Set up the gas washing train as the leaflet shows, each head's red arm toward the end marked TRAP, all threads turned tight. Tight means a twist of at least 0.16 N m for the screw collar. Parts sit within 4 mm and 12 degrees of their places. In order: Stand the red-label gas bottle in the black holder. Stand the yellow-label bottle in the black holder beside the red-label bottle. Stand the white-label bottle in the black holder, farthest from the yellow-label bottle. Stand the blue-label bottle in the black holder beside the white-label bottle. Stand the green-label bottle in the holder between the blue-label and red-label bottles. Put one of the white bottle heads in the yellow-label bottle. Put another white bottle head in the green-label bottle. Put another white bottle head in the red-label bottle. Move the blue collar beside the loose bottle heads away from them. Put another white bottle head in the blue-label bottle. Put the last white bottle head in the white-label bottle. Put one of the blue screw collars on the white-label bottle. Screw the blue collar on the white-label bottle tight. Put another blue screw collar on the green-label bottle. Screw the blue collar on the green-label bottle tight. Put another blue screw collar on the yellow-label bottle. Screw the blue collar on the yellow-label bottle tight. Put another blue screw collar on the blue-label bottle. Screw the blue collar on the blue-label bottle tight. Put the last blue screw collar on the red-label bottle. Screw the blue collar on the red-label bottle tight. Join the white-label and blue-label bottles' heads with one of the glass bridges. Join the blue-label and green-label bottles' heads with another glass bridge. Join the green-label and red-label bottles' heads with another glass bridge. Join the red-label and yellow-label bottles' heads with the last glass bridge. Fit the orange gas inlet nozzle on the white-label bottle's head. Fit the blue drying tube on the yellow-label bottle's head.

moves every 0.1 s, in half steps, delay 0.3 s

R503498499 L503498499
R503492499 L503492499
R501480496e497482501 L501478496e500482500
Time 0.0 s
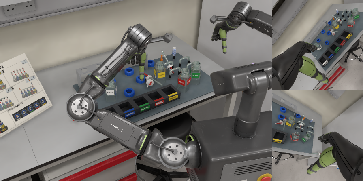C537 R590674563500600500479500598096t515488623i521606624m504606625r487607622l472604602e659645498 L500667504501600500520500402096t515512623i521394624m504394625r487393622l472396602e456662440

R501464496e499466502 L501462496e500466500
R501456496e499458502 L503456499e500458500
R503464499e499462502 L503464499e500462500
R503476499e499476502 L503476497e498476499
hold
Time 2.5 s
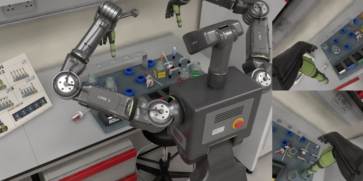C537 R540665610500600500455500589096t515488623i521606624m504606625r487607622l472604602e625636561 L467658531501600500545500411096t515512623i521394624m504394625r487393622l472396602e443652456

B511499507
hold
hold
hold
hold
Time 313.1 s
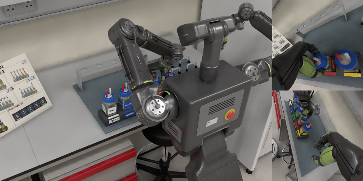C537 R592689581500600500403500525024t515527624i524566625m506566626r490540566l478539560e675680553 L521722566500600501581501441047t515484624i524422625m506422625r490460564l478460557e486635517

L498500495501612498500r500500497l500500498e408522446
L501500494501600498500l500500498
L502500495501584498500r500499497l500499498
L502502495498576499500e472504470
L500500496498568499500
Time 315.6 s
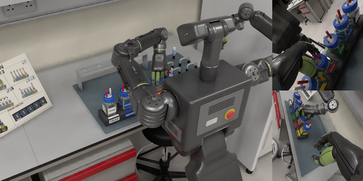C537 R592690581500600500403500525024t515527624i524566625m506566626r490540566l478539560e676680553 L521723566501600500513500599046t522484624i523423625m505424625r490457556l478458550e484669531

Lt487467491i500516497
L499498497500516500500e513492501
L499498497500534500500t486467491
L500498496500530500500e516488503
hold
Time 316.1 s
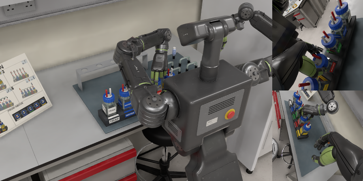C537 R592689581500600500403500525024t515527624i524566625m506566626r490540566l478539560e676680553 L520723566500600499520501598046t522484624i523423625m505424625r490457556l478458550e487666531

Lt485468490m502514496
L500498496500506500500t484468490
hold
R499498497t500502500i500498500m500498500 Lt485472492i499513497m502513496
R484514512500510500500t500505499m500497499l501500499 Lt493488498i500506499m501505499
R462538531500520500500t500502500m500499500l501500500 L500494496t500501500i500499500m500499500
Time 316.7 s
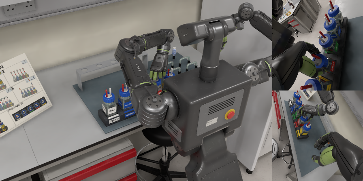C537 R592689581500600500403500525024t515527624i524566625m506566626r490540566l478539560e675680553 L520723566500600499533501594045t522484624i524423625m505424625r490457556l478458550e488664531

R444558547500530500500 L500470496t500503500i500497500m500497500e514470498
R434570560502536501500 L497440497500502500500t500504500i500495500m500495500e522440490
R430576565502540501500 L484424486499488502500t497507500i500492500m500492500r500501502l500502503e504436480
R428578564502540501500 L468426473499470502500t495505500i500495500m501494500r500502506l500501503e474446469
R427578566502540501500e437456559 L449446458502450501500t495502500i500498500m501497500r500501505l501502506e432472461
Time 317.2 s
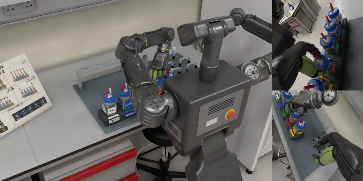C537 R583699589500600499409501541020t515530624i524564625m506564626r490540566l479539560e673677556 L520719566500600499535501594050t522487624i524421625m505422626r490457556l478458550e489661531

R427578566503542499500 L433470444502434501500t496499500m501500500l501501503
R427578566504542500500 L426484439500426500500r500500502
R427578566504540502500 L427484437500424500500r500500502l500500502e402486424
R437568558504536502500 L430484436500426500500r500500502l500500503e410484412
R450556548504530502500 L432484437500426500500t499500500r500500502l500500502e417488402
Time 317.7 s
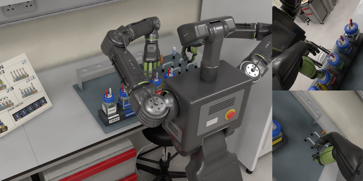C537 R564721608501600500430501572020t515530624i524564625m506564626r490540566l479539560e658665571 L508705556499600500494500600061t516491624i524415625m506415626r490459562l479460556e477649521

R470534528502518501500 L432484437500426500500l500500502e424494394
R487510510501508503500 L429482438500426500500r500501501e432500387
L429482438500426500500r500501501e434522383
R502496496502500501500 L431484439500426500500r500501501
L430484441499426502500
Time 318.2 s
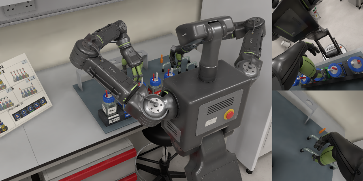C537 R551736620501600500450500587020t515530624i524564625m506564626r490540566l479539560e636665584 L489701540500600500430500572060t515491624i524415625m506415626r490459565l478460559e452645495

L430484441499426502500e465544375
R500498500 L431482439500426500500
L430482441500428500500
L430482441499428502500
L433482440499426502500
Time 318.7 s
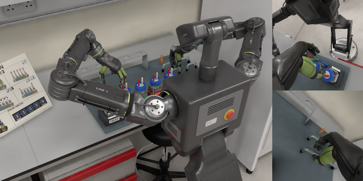C537 R550736620500600501450499587020t515530624i524564625m506564626r490540566l479539560e636665584 L470697524500600500400500509060t515491624i524415625m506415626r490460566l478460559e438653460

L433482440501426503500
L432482441501428503500
L432482441499426502500
L431482443499426502500
L437484446499432502500
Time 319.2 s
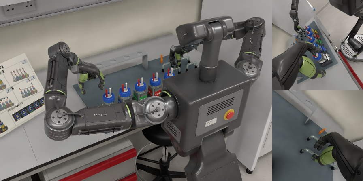C537 R550736620500600501450499587020t515530624i524564625m506564626r490540566l479539560e636665584 L450693507500600501418500443060t515491624i524415625m506415626r490460566l478460559e438670431

L445484452499440502500
L465488469499460502500e509530491
L488494488e500510500
Le498500504
hold
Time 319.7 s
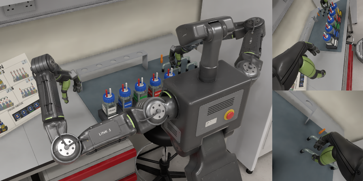C537 R550736620500600501450499587020t515530624i524564625m506564626r490540566l479539560e636665584 L433689493500600501467501405060t515491624i524415625m506415626r490460566l478460559e444685417

hold
hold
hold
L505496498
hold
L504496500
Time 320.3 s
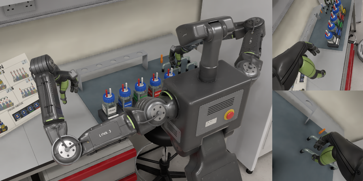C537 R550736620500600501450499587020t515530624i524564625m506564626r490540566l479539560e636665584 L432689492500600500470500405060t515491624i524415625m506415626r490460566l478460559e444687417

hold
hold
R504512502
R505526504
R505532502
R504528502
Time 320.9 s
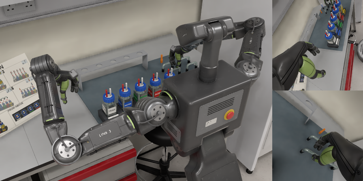C537 R550736620500600501450499587020t515530624i524564625m506564626r490540566l479539560e636665584 L432689492500600500470500405060t515491624i524415625m506415626r490460566l478460559e444687417

R503518499
R501504498500500500500
hold
hold
Rt500504500i500495500m500494500
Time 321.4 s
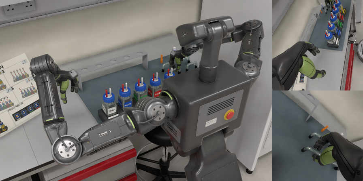C537 R551743621500600501450499587020t515530624i524564625m506564626r490540566l479539560e635669585 L432689492500600500470500405060t515491624i524415625m506415626r490460566l478460559e444687417

hold
Rt500505500i500495500m500494500
Rt500504500i500494500m500494500
Rt500505500i500495500m500494500
Rt500500499m500499499
Rt500506498i499498499m500497498l500500499
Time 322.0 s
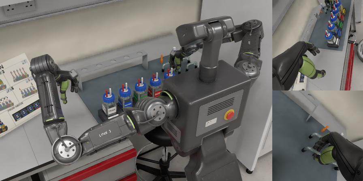C537 R550743621500600501450500587011t515533624i524560625m506559626r490540566l479539560e635669585 L432689492500600500470500405060t515491624i524415625m506415626r490460566l478460559e444687417

Rt501511496i499497498m499496497r500500498l500500498
R503494499t501515496i499496498m499494497r500500497l500500497
R503462499t501513496
R503426499i499495498r500500497l501501497e509464489
R503396499r500500497e509450484
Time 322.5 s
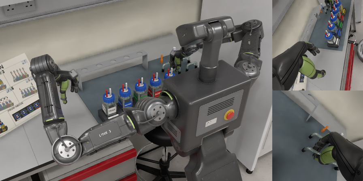C537 R550743621500600501450500587008t515534624i524557626m507557626r490540565l479539559e635669585 L432689492500600500470500405060t515491624i524415625m506415626r490460566l478460559e444687417

R500378496l501501498
R487374481r500500497l500500498
R472386466
R447414442r499501497l500500498e456446496
R427442422e433444499
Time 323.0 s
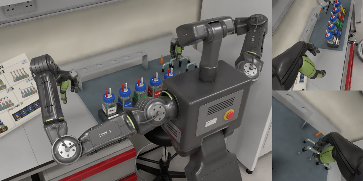C537 R550722621500600501450499587007t515535624i524557625m506557626r491540561l479540555e637659582 L432689492500600500470500405060t515491624i524415625m506415626r490460566l478460559e444687417

R417470411e419452501
R414486407r500501499l500501499e410460500
R415492405e404464495
R417492406e398466488
R417492406497502501500r500501499l500501499e394470482
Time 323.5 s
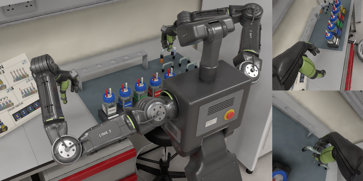C537 R534702604501600501450499587007t515535624i524557625m506557626r490541557l479540552e624646581 L432689492500600500470500405060t515491624i524415625m506415626r490460566l478460559e444687417

R417490406e391474474
R414492407e391480465
R414492407
R415492405
R417490406
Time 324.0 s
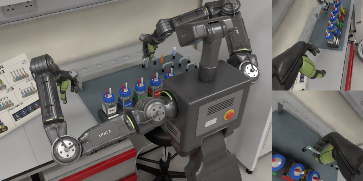C537 R510700578501600500451500587007t515535624i524557625m506557626r490542556l478542551e597637577 L432689492500600500470500405060t515491624i524415625m506415626r490460566l478460559e444687417

R415492405e392526452
R418492409e392556463
R431498424e407556463
R448502444501502503500e434532457
R474500469
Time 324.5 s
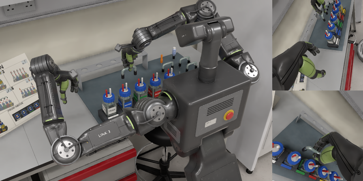C537 R486699552501600500451501587007t515535624i524557625m506557626r490542556l478542551e568637564 L432689492500600500470500405060t515491624i524415625m506415626r490460566l478460559e444687418

hold
hold
R504498502
hold
R501500498500498500500
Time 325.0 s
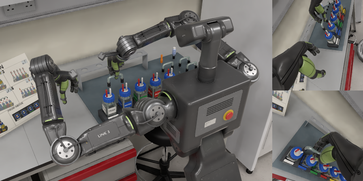C537 R474699539500600500452500588007t515535624i524557625m506557626r490542556l478542551e554645557 L432689492500600500470500405060t515491624i524415625m506415626r490460566l478460559e444687418

R503504497498494499500
R505510498497492497500
R505512498496494498500
R504512500
R504514500
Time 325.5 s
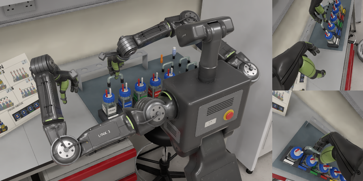C537 R474699539500600499451501587007t515535624i524557625m506557626r490542556l478542551e554645558 L432689492500600500470500405060t515491624i524415625m506415626r490460566l478460559e444687418

R504516500500500500500
R503518499
R503518499e490520502
Re492518503
R504502500
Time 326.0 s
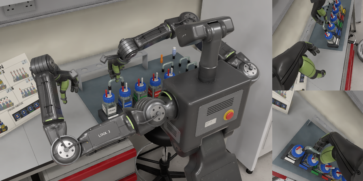C537 R474704539501600498448503586007t515535624i524557625m506557626r490542556l478542551e554647559 L432689492500600500470500405060t515491624i524415625m506415626r490460566l478460559e444687418

R504498500500500500500t501504499r500501500
hold
hold
Rt499492503i500504502m501499502r500497510l501497509
R503488499
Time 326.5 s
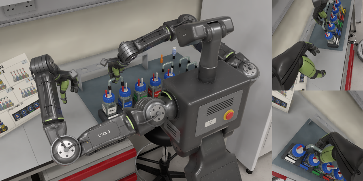C537 R474707539501600498448503585000t516543622i523554624m506552623r490543556l478542551e553650560 L432689492500600500470500405060t515491624i524415625m506415626r490460566l478460559e444687418

R503474499t499496502i500502501m500502501
R503472499t500506499i500496499m500499499r500500501l500500501
R504484500t501512497i499493498m499497498r500500497l500500498
R504494500t501512496m500495498l501500497
Ri499496499r500500497
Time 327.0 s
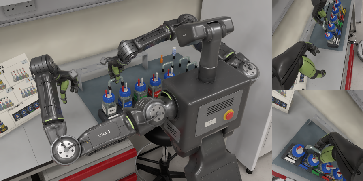C537 R474704539502600498448503585003t515536625i523557626m507552625r490540566l479539559e553649560 L432689492500600500470500405060t515491624i524415625m506415626r490460566l478460559e444687418

Rt501508497m500496498r500500497l501501497
R503498497499506502500r500500497
R505498498496516505500r500500497l500500498
R506498496492522508500i499496498r500500497l500500498
R506498496491524509500l500500498
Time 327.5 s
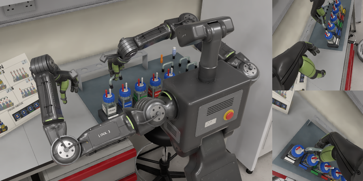C537 R474702539502600498448503585000t515543623i523553625m507551624r490540562l479539556e553649560 L432689492500600500470500405060t515491624i524415625m506415626r490460566l478460559e444687418

R508498497491526509500r500501498l500501498
R507498499492526508500
R505498498492524508500l500501499
R506498496492524508500r499501499l500501499e494498493
R506498496493520506500
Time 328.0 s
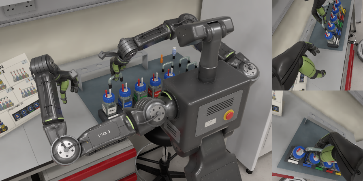C537 R475702538494599492466506594000t515543623i523553624m507551624r491540558l479540553e553649560 L432689492500600500470500405060t515491624i524415625m506415626r490460566l478460559e444687418

Rr499501499l500501499
Rr500502499
hold
hold
R504506500499498502500
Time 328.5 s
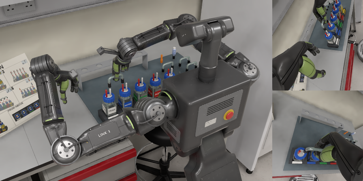C537 R475702538487598488483510598000t515543623i523553624m507551624r490541556l478541551e552649559 L432689492500600500470500405060t515491624i524415625m506415626r490460566l478460559e444687417

R506514501501496503500
R506518501
R504518500
R503520499
R503522499
R503514499499500502500
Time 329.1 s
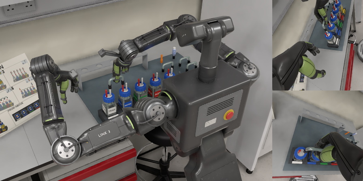C537 R475705538486598488481510598000t515543623i523553624m507551624r490543556l478542551e553651560 L432689492500600500470500405060t515491624i524415625m506415626r490460566l478460559e444687417

hold
hold
hold
hold
Rt501505498i500498500m499498499r500500501l500500501
